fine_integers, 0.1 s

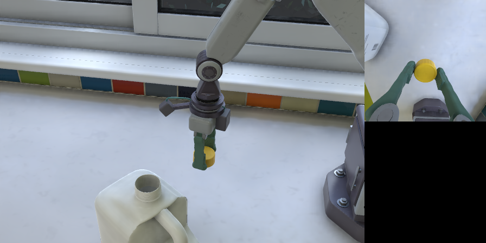R 392 55 152, 1 0 -100, -20 -98 0, 46. Camera 312 750 778, 14 -78 -61, -98 -18 0
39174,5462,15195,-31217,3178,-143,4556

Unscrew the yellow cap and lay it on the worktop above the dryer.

39262,5478,10095,-31178,3312,-274,3590
